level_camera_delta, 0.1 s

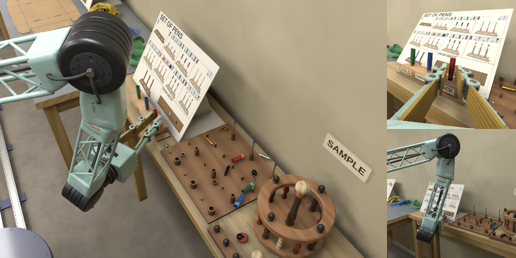R -141 816 852, 51 1 86, 86 0 -51, 22. Camera 869, 0 71 71, 100 0 0

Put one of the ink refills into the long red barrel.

R498499497500500500500
